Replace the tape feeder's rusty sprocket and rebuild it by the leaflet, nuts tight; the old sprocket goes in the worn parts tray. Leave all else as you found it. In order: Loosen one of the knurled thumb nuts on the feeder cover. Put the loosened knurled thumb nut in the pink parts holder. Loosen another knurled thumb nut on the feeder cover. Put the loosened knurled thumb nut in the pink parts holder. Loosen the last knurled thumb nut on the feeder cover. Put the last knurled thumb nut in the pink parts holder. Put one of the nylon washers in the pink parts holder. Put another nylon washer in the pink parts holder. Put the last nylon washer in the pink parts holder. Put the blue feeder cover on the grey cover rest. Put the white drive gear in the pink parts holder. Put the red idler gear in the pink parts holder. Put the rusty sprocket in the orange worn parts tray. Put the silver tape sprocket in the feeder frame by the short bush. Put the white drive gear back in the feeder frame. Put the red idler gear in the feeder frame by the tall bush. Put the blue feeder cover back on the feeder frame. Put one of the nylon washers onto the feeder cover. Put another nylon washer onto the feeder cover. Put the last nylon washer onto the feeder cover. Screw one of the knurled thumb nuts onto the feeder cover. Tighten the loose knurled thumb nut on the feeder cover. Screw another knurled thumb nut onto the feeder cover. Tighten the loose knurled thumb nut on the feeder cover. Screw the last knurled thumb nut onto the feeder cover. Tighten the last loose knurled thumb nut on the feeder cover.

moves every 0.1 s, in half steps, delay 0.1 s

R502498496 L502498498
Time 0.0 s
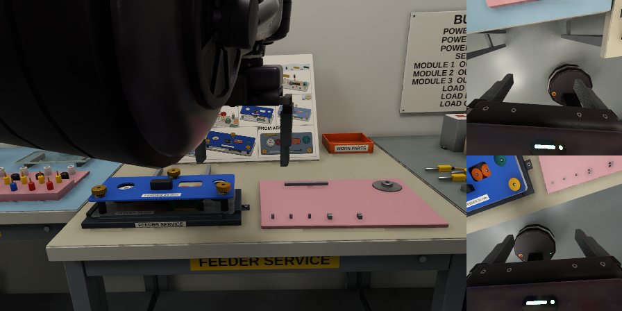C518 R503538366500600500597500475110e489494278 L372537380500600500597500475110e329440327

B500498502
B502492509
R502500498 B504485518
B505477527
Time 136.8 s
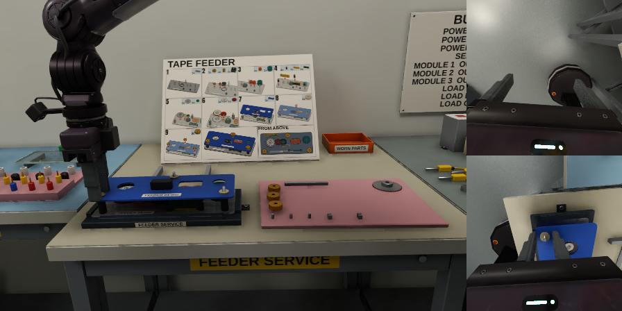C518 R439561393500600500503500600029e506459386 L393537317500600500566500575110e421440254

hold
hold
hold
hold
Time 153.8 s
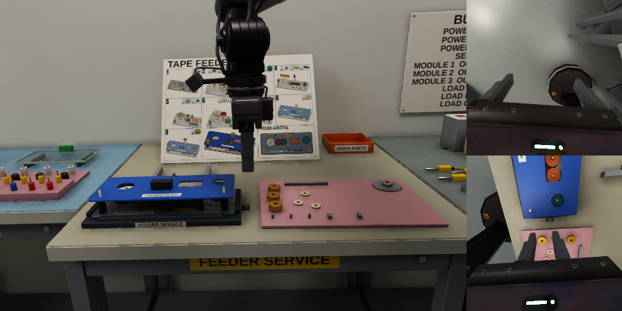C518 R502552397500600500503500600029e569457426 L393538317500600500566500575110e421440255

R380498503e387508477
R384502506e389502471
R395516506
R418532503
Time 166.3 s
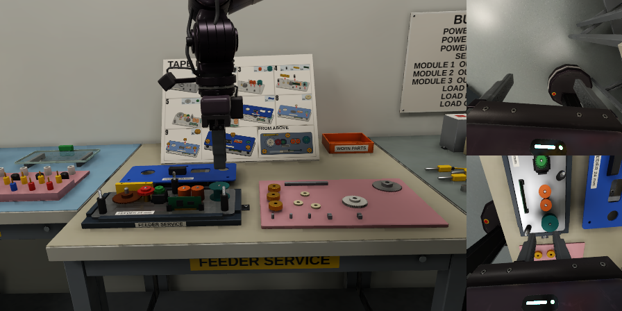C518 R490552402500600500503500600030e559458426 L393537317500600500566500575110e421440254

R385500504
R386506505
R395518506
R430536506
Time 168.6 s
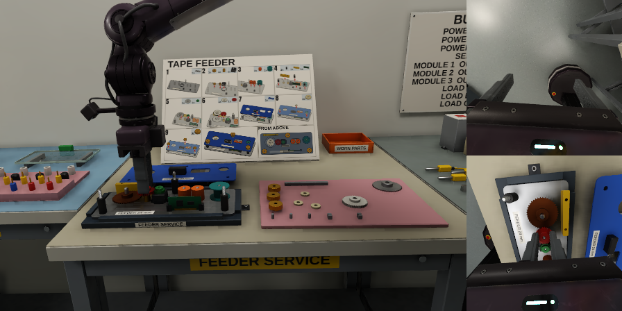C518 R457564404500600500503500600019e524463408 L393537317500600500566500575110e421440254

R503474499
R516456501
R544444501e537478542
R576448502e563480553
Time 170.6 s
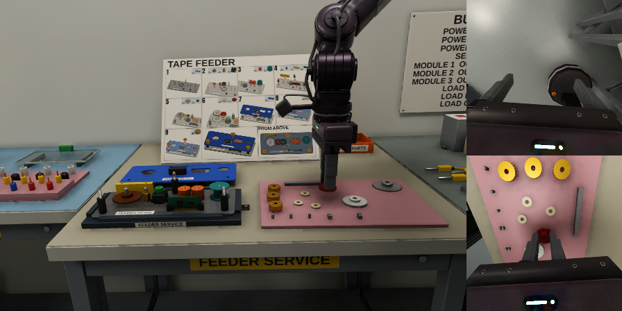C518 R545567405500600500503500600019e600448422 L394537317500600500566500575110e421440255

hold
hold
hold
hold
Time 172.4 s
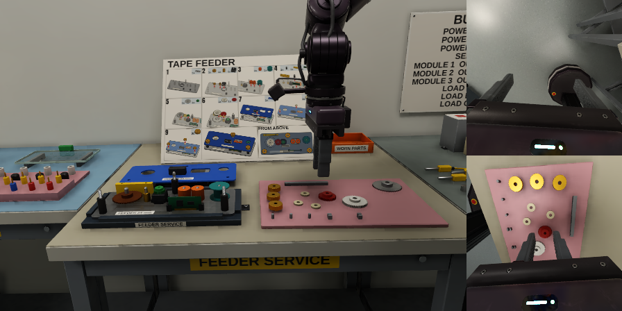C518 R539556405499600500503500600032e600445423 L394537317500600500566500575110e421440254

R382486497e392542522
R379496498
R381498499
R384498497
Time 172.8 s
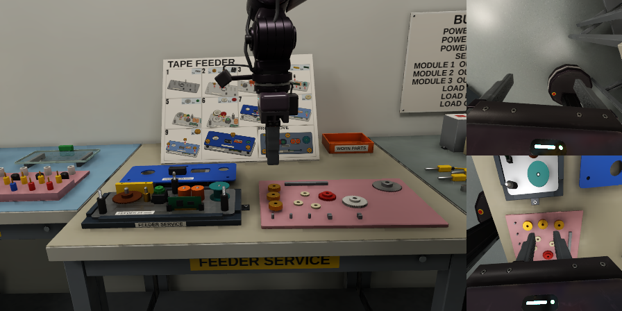C518 R514552405500600500503500600032e579453427 L393537317500600500566500575110e421440255

R384498497
R383498496
R382498497
R383498498
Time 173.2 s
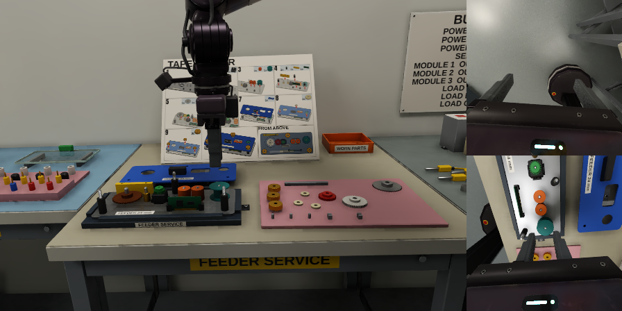C518 R488552405500600500503500600032e555459425 L393537317500600500566500575110e421440254

R383498498e386496455
R385500499e386488446
R400510499
R416524499
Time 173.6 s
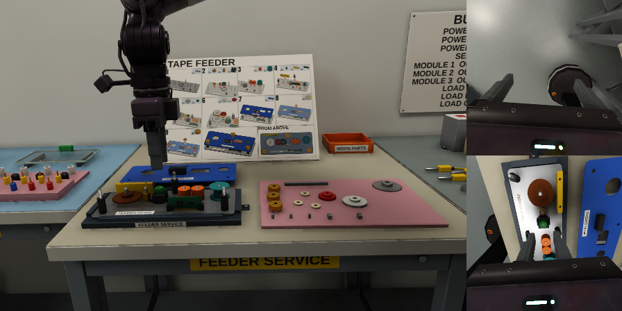C518 R461552404500600500502500600032e530459415 L393538317500600500566500575110e421440254

R438536502
R470550503
R496558502
R508546503
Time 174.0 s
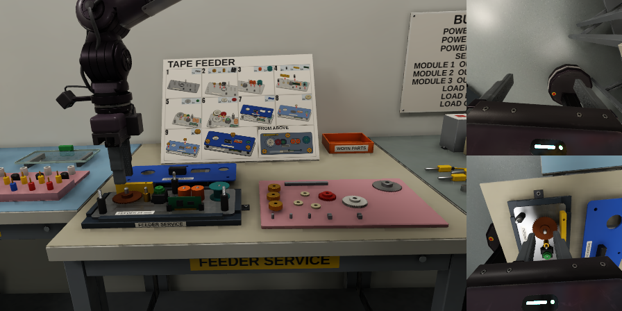C518 R446560404500600500502500600032e514460400 L393538317500600500566500575110e421440254

R508522503
R509508501
hold
hold
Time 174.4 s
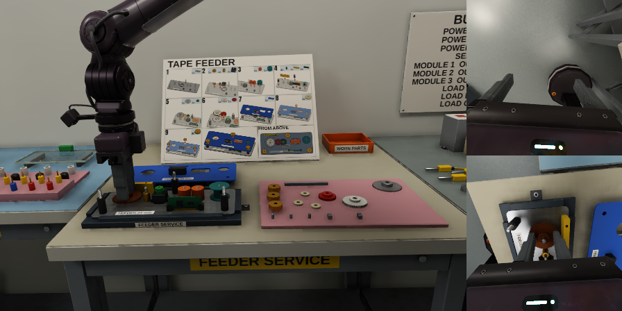C518 R447567405500600500503500600032e512462395 L393537317500600500566500575110e421440254

hold
R506496499
hold
hold
R507496497
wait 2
R507496500500500500468
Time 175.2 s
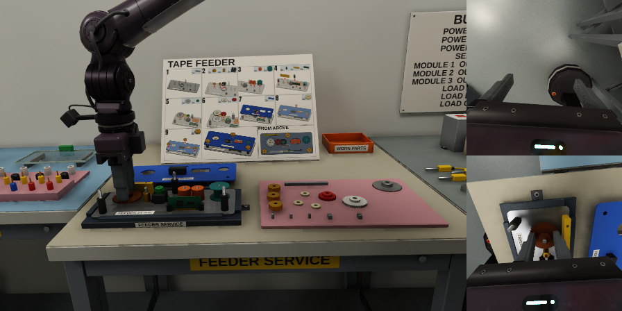C518 R447567404500600500503500600032e513462395 L393537317500600500566500575110e421440254

hold
hold
R506498499
hold
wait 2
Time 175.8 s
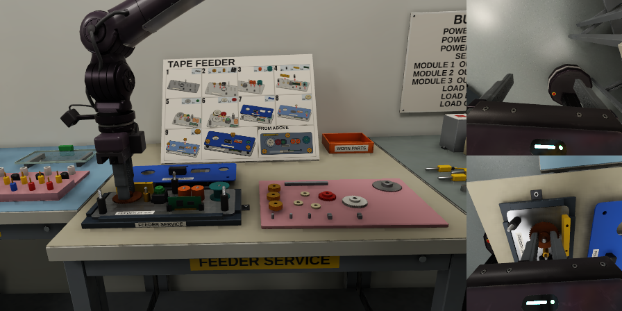C518 R447567404500600500503500600021e512462395 L393537317500600500566500575110e421440254

R506486499
R508470498
R510456499e510478530
R513448501
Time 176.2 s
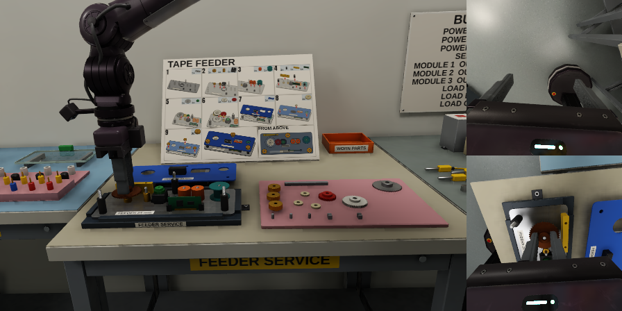C518 R447563404500600500503500600021e514461398 L393538317500600500566500575110e421440254

R543448506
R579450513
R605466520
R620484523
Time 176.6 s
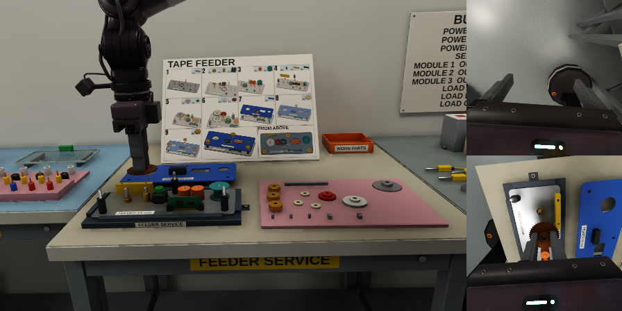C518 R458552406500600501503499600021e525457412 L393538317500600500566500575110e421440254

R626496521
R624500520
R622500519
R623500522
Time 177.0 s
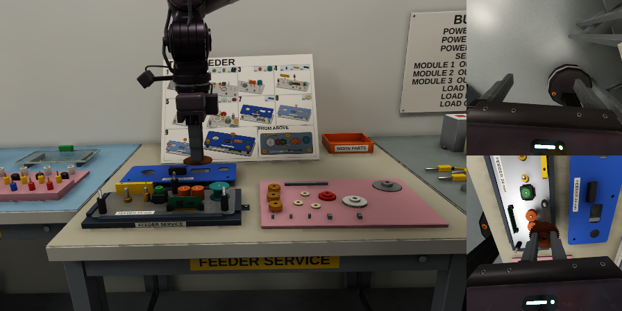C518 R485551411500600500503500600021e550457424 L394537317500600500566500575110e421440254

R623500522
R623500522
R623500522
R623500522
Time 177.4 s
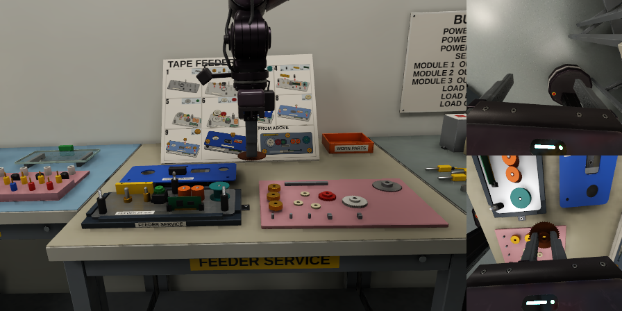C518 R512551416500600500503500600021e576453428 L393537317500600500566500575110e421440254

R621500521
R621498521
R622498524
R621500525
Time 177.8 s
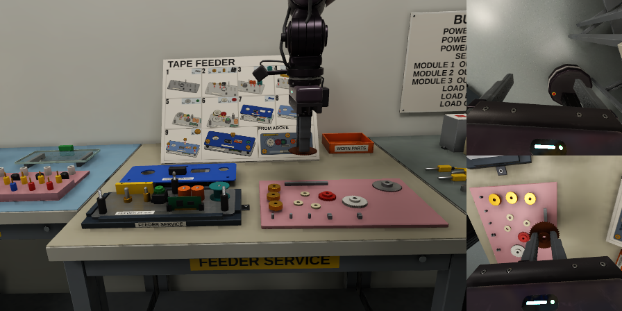C518 R535551420500600500503500600021e599443424 L394537317500600500566500575110e421440254

R617500535
R611498548
R604498564
R594500577
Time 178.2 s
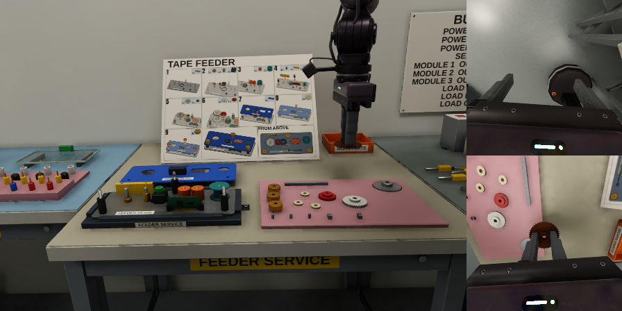C518 R564551430500600500503500600021e615430416 L394537317500600500566500575110e421440254

R578500591
R563498603
R547498609
R533498614
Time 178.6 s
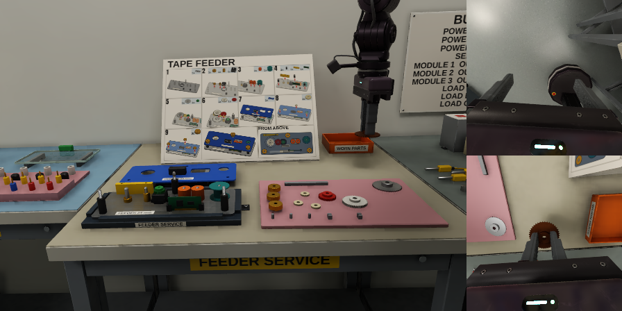C518 R580551451500600500503500600021e617427414 L394537317500600500566500575110e421440255

R521500619
R511502620
R503514601
R503532575e414552536
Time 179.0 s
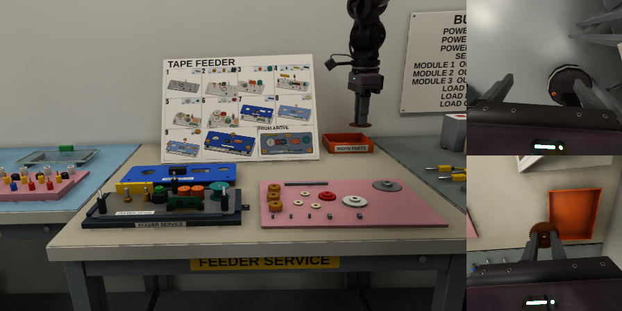C518 R584553478499600499502501600021e608437420 L394537317500600500566500575110e421440255

R503544560e399552534
R500552545e397564521
R501570517e400582502
R503564502e420574488
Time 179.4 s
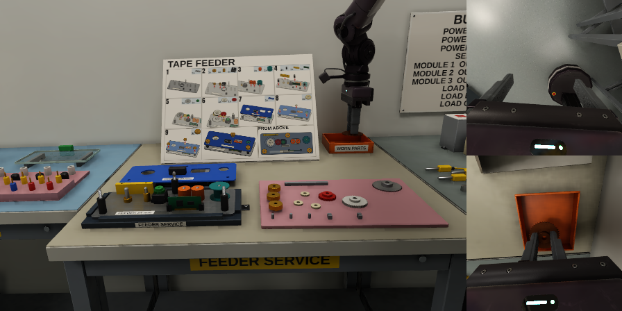C518 R584564490499600499503501600021e588449426 L394537317500600500566500575110e421440254

R502540497e447552486
R502514497e472528492
R501502494e486512496
Re492506497
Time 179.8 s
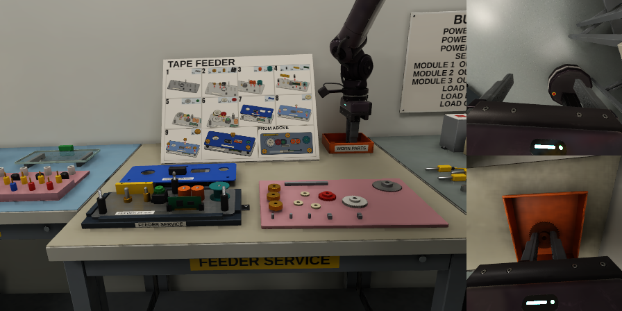C518 R584572490500600500502500600021e577461424 L394537317500600500566500575110e421440254

hold
R499500494500500500511
hold
hold
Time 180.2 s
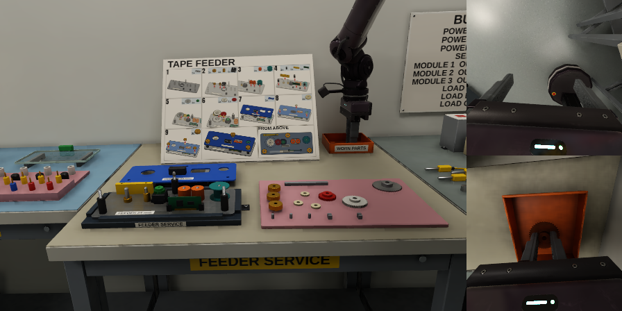C518 R584572490500600500503500600021e576461424 L394537317500600500566500575110e421440254

hold
hold
hold
hold
R503480495
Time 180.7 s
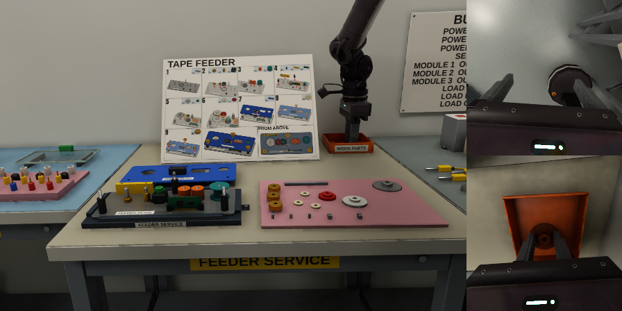C518 R584572490500600500502500600032e576461424 L394537317500600500566500575110e421440254

R503456495
R501448475
R499456452
R498462438
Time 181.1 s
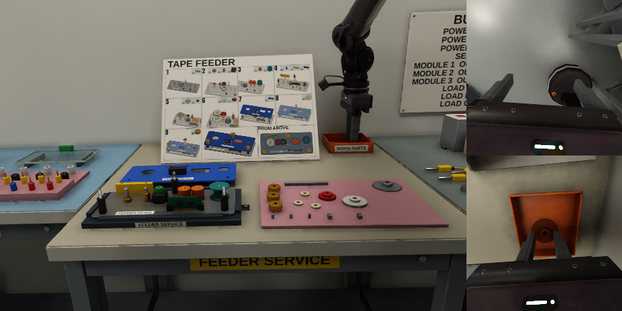C518 R584566488500600500503500600032e587452426 L393537317500600500566500575110e421440254

R493478416
R489490397
R487498384
R489500380
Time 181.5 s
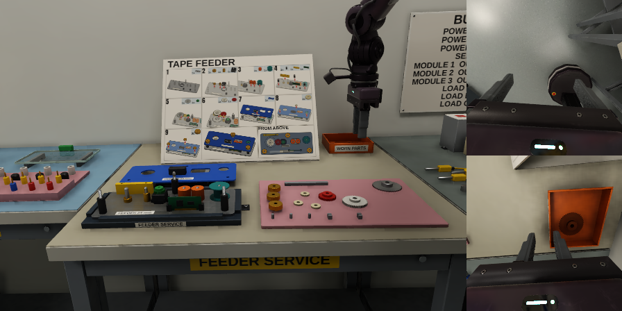C518 R584560472500600501503499600032e606439421 L394537317500600500566500575110e421440254

R492500380
R492498380
R492498380
R493500383
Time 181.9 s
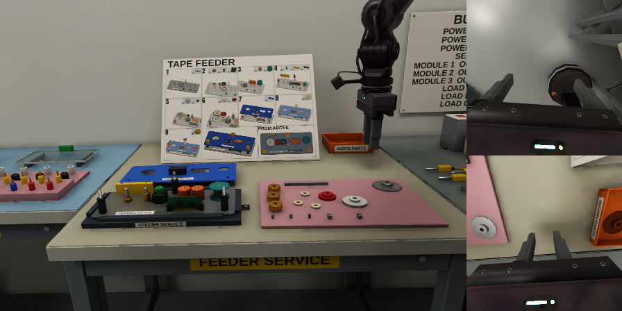C518 R582560446500600500503500600032e615430415 L394537317500600500566500575110e421440254

R493506385
R494512393
R497522421
R498530454
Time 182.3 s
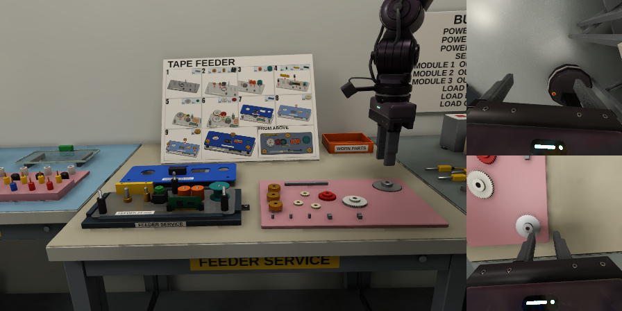C518 R580562421500600500503500600032e618427413 L394537317500600500566500575110e421440255

R498522480
hold
R501500498
hold
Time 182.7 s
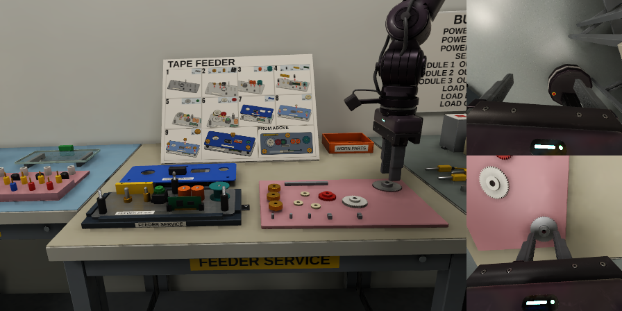C518 R579566415500600500503500600032e616430414 L394537317500600500566500575110e421440255

hold
hold
hold
R496500500
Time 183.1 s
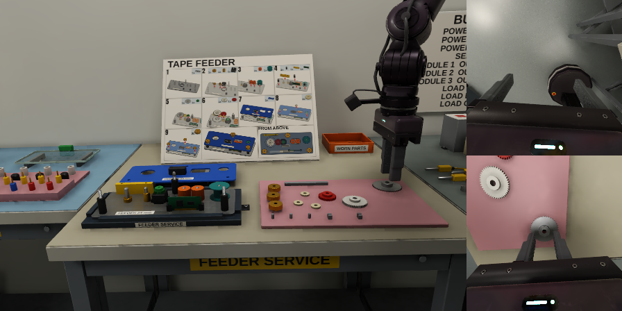C518 R580566415500600500503500600032e616430414 L394537317500600500566500575110e421440255

hold
hold
hold
R497514498
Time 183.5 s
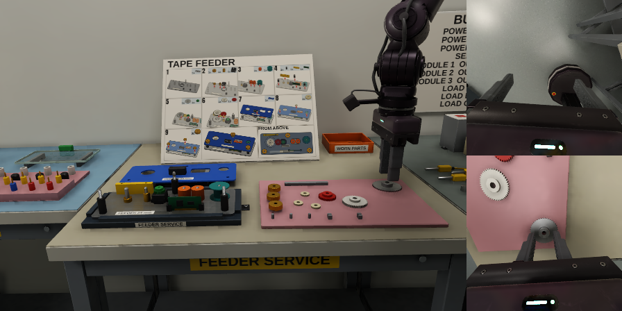C518 R579566415500600500503500600032e616430414 L394537317500600500566500575110e421440255

R494526499
R496526500
R500518500
R501510498
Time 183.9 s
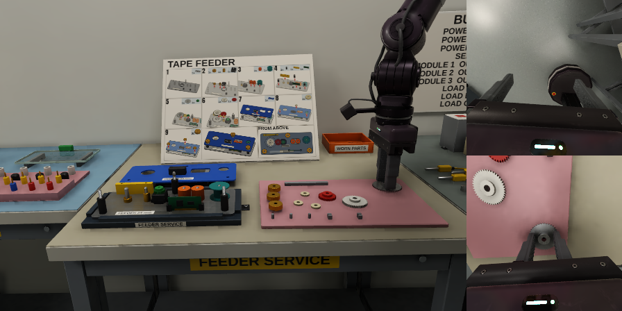C518 R578571416500600500503500600032e614434416 L394537317500600500566500575110e421440255

hold
hold
hold
R505502496
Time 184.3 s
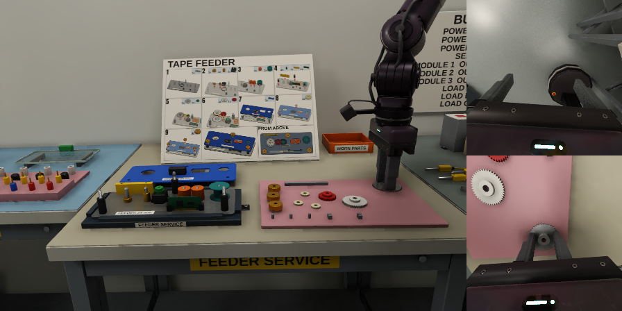C518 R578571416500600500503500600032e614435416 L394537317500600500566500575110e421440255

R505498496
hold
R504498498
hold
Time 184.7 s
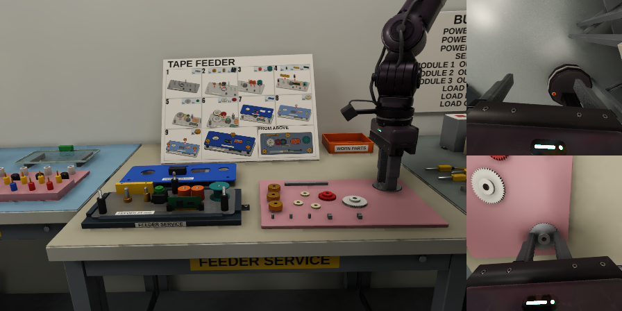C518 R578571415500600500503500600032e614434416 L394537317500600500566500575110e421440255

hold
R501498498500500500468
hold
hold
hold
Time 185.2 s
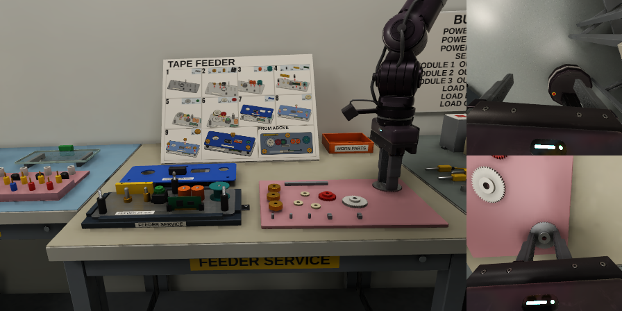C518 R578571415500600500503500600026e614434416 L394537317500600500566500575110e421440255

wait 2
R499496497
R499472497
R494444499
R470422495
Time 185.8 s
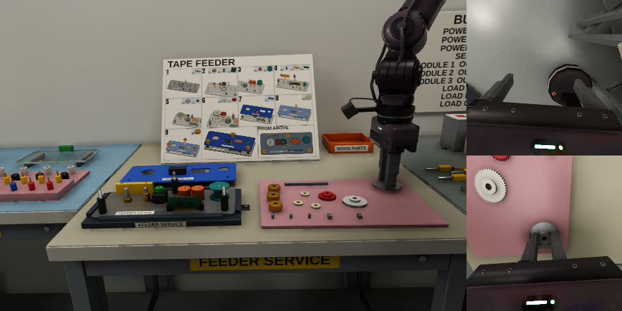C518 R578569415500600500503500600021e615432415 L394537317500600500566500575110e421440255

R441416492
R410440489
R388472487
R378490488
